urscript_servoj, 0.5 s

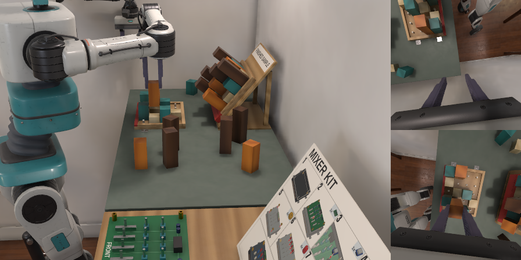R joints 91 -4 -84 75 -91 96 10, 435 90 146, 0 0 -100, 93 -36 0, 37. L joints 122 66 -122 91 -78 87 -89, 463 427 167, 0 0 -100, -93 36 0, 58. Torso joints 393. Camera -79 -1379 675, 38 82 -42, 91 -42 1
servoj([1.5870, -0.0752, -1.4700, 1.3040, -1.5854, 1.6752, 0.1778]) # right
rq_move(181) # right
servoj([2.1320, 1.1501, -2.1314, 1.5900, -1.3568, 1.5264, -1.5616]) # left
rq_move(140) # left
set_torso([0.393])

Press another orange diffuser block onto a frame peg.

servoj([1.5094, -0.0680, -1.5349, 1.3149, -1.6457, 1.5960, 0.1794]) # right
rq_move(201) # right
